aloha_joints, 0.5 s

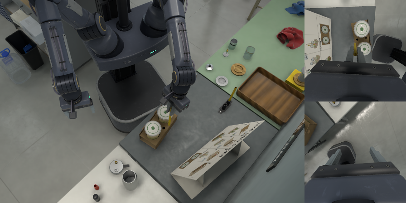R joints 25 15 -2 104 -22 54 1, 384 -411 900, 0 0 -100, -26 -97 0, 90. L joints -41 62 -29 61 18 64 -63, 568 -79 903, 3 -20 -98, -99 -17 0, 10. Torso joints 461. Base. Camera 981 -415 1911, -43 25 -87, 50 87 1
[-0.713, 1.076, -0.499, 1.057, 0.316, 1.121, -1.100, 0.09, 0.431, 0.253, -0.026, 1.821, -0.385, 0.939, 0.014, 0.82, 0.461, 0.000, 0.000, 0.000]

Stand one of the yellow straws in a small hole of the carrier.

[-0.743, 1.121, -0.499, 1.072, 0.341, 1.080, -1.122, 0.08, 0.430, 0.251, -0.026, 1.820, -0.384, 0.942, 0.014, 0.82, 0.460, 0.000, 0.000, 0.000]
